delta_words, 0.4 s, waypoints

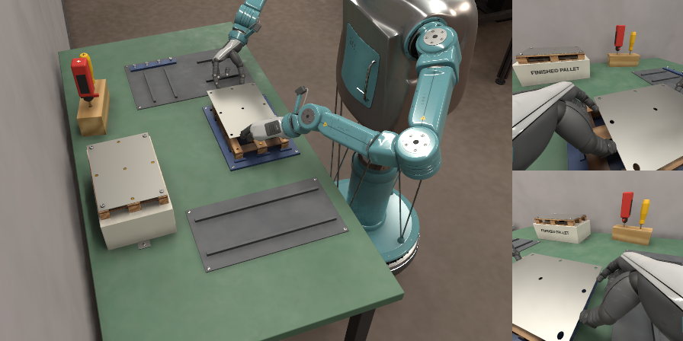R -81 960 1360, 21 75 -63, -95 0 -33, 40, tips 13 9 124, 14 85 125, 6 44 72. L 2 959 1118, -24 74 62, 94 1 34, 42, tips 13 -8 125, 14 -85 125, 7 -44 72. Base. Camera 1016, 0 70 71, 100 0 0

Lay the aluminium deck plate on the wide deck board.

R right 19 down 9 near 41 tipaway 0 close 1t502501500i502500500m500500500 L right 17 down 10 near 35 tipaway 0 close 1t503500500i501501500m500500500 B500500500
